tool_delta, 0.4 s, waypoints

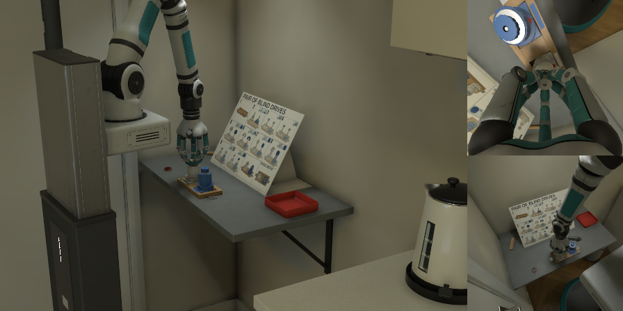R -148 698 2103, 0 100 0, -58 0 82, 24, tips 0 -20 147, 18 -6 147, 11 16 148, -13 17 147, -19 -6 147. Base. Camera 792, 0 31 95, 100 1 0

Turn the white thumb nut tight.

R500500501500500521482t500515492i482506489m488484488r512484489l517506489 B500500500
